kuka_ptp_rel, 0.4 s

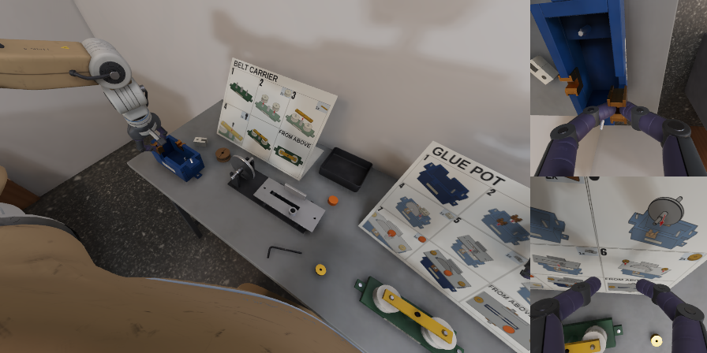R joints -35 126 16 131 -51 -13 -96, 349 -429 1017, 32 -14 -94, -41 -91 0, 39, tips 0 -28 146, 0 28 146. L joints 106 65 -123 93 -69 -14 102, 397 553 961, 18 28 -94, -96 27 -10, 3, tips 0 9 144, 0 -11 146. Torso joints 579. Base. Head 23 53. Camera 86 30 1441, 56 23 -80, 39 -92 0

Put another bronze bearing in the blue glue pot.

R: GRIP(39.6)
L: PTP_REL {A1 -1.50, A2 -0.51, A3 -0.12, A4 -1.14, A5 1.22, A6 -0.03, A7 -0.18}
L: GRIP(0.0)
